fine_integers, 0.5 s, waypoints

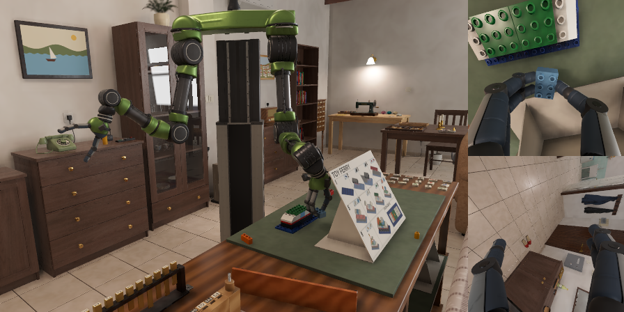R 467 -592 1136, 61 -60 -52, 37 -38 85, 126, tips 0 -75 146, 12 74 147, -12 74 147. L 446 360 878, -3 -1 -100, -63 78 1, 25, tips 0 21 144, 12 -21 146, -12 -22 146. Base. Camera 1692 222 1350, -97 -14 -20, -14 99 -3
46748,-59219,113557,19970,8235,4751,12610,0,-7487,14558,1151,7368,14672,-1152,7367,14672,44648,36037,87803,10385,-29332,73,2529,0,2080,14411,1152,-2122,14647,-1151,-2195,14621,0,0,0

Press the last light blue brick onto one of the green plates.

46737,-59230,113563,19972,8234,4761,12610,0,-7483,14560,1152,7360,14675,-1151,7360,14675,55449,25164,86891,9778,-29682,-6,1048,0,-220,13410,1151,80,13755,-1152,-95,13821,-4,-7,3
